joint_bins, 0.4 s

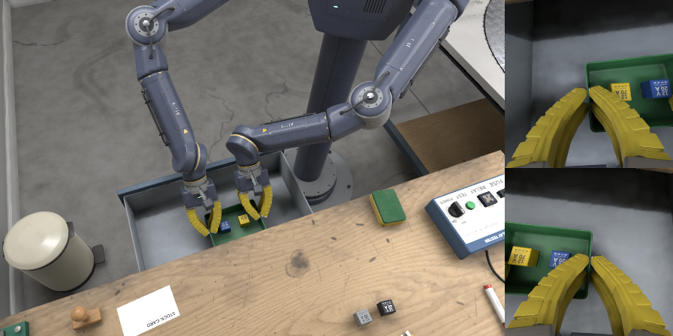R joints 76 47 -115 83 -118 23 16, 700 -313 783, 49 30 -82, 52 -85 0, 1. L joints 65 -20 -105 52 74 -103 -32, 619 -179 782, 48 30 -83, 52 -85 -1, 1. Camera 1111 -136 1809, -54 -8 -84, -19 98 3

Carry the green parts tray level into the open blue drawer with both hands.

125 126 127 122 133 123 125 27 124 125 125 120 123 134 124 27
